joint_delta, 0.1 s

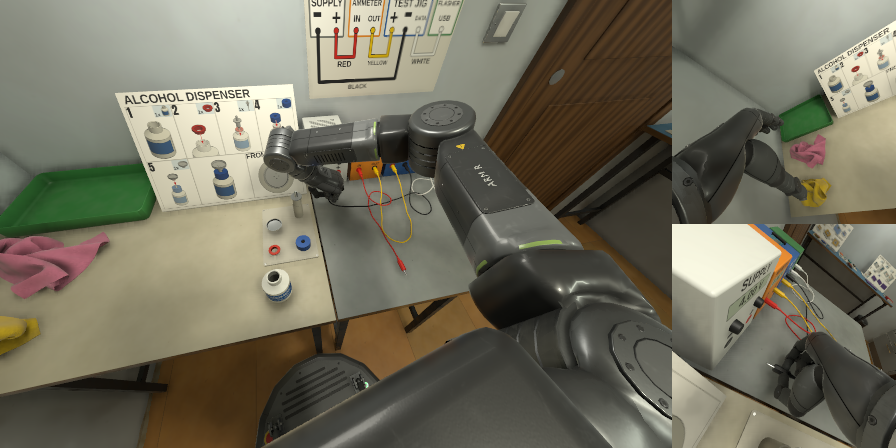R joints 96 23 -107 79 75 -107 159, 539 -210 35, 10 -2 -100, -20 -98 0, 0, tips 18 36 105, 19 56 108, 6 45 63, -10 42 56, -22 42 51. L joints 122 52 -55 77 77 -115 20, 461 385 479, 0 0 -100, -100 0 0, 96, tips 15 12 123, 21 -106 124, 4 -106 125, -13 -107 122, -28 -104 102. Torso joints 250. Base. Head -24 48. Camera 103 -30 512, 55 -27 -79, -40 -92 3

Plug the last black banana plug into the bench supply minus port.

R500500500500500500500501t502518489i505480485m500500500r500501499l501500500 B500500500
